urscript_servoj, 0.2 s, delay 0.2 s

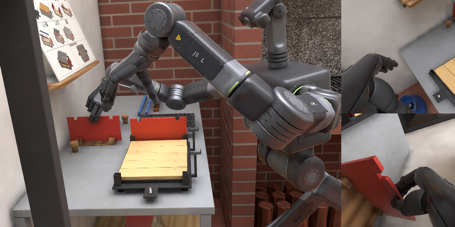R joints 64 48 -19 73 76 -81 -76, 633 -408 934, 48 -17 -86, 33 94 0, 3, tips 15 40 125, 24 58 125, 6 58 125, -10 43 56, -22 42 51. L joints 110 36 -59 78 90 -93 24, 562 156 1146, -11 -16 -98, -91 42 3, 96, tips 15 12 123, 21 -106 124, 4 -106 125, -13 -107 122, -28 -104 102. Torso joints 203. Base. Camera 693 914 1364, -27 -91 -31, -95 30 -5
servoj([1.1200, 0.8311, -0.3375, 1.2746, 1.3331, -1.4212, -1.3218]) # right
rq_move(247) # right
set_thumb([0.015, 0.040, 0.125]) # right
set_index([0.024, 0.058, 0.125]) # right
set_middle([0.006, 0.058, 0.125]) # right
set_ring([-0.010, 0.043, 0.056]) # right
set_little([-0.022, 0.042, 0.051]) # right
servoj([1.9265, 0.6267, -1.0325, 1.3618, 1.5656, -1.6169, 0.4114]) # left
rq_move(0) # left
set_thumb([0.015, 0.012, 0.123]) # left
set_index([0.021, -0.106, 0.124]) # left
set_middle([0.004, -0.106, 0.125]) # left
set_ring([-0.013, -0.107, 0.122]) # left
set_little([-0.028, -0.104, 0.102]) # left
set_torso([0.203])
set_base([0.000, 0.000, 0.0000])

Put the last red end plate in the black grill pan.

servoj([1.2269, 0.8381, -0.3447, 1.3372, 1.3333, -1.5236, -1.2165]) # right
rq_move(255) # right
set_thumb([0.017, 0.059, 0.117]) # right
set_index([0.022, 0.048, 0.122]) # right
set_middle([0.005, 0.049, 0.121]) # right
servoj([1.9257, 0.6286, -1.0321, 1.3646, 1.5661, -1.6167, 0.4123]) # left
set_base([0.000, 0.000, 0.0003])
